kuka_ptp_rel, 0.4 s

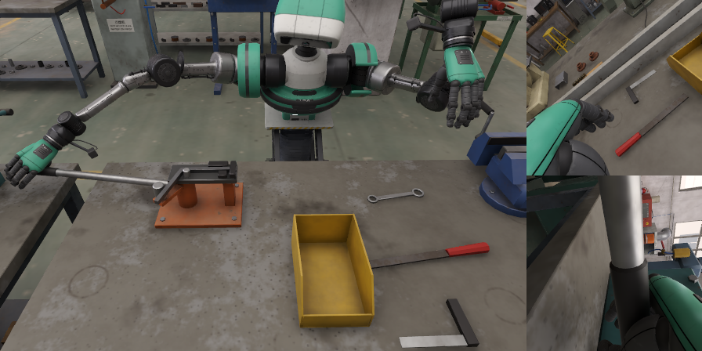R joints -42 120 -22 41 -109 -16 -138, 490 -878 50, 12 -72 -69, 98 -3 21, 21, tips 15 29 124, 21 65 125, 4 65 125, -12 65 122, -27 68 109. L joints 104 38 -34 86 57 -115 26, 567 265 326, 1 0 -100, -100 0 -1, 96, tips 15 12 123, 21 -106 124, 4 -106 125, -13 -107 122, -28 -104 102. Torso joints 162. Camera 1269 -168 707, -77 1 -64, 1 100 0

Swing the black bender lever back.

R: PTP_REL {A1 -0.12, A2 0.05, A3 -0.01, A4 -0.09, A5 0.00, A6 -0.03, A7 0.14}
R: GRIP(6.1)
